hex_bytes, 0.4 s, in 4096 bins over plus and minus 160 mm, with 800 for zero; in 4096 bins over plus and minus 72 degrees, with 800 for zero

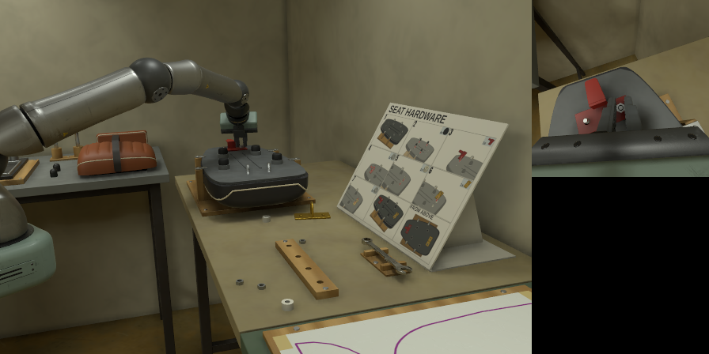R -90 296 1624, 1 75 66, 100 0 -1, 12. Base. Camera 418, -1 25 97, 100 4 0

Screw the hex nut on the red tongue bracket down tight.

7F47F88156387F4A0BFFF800800800
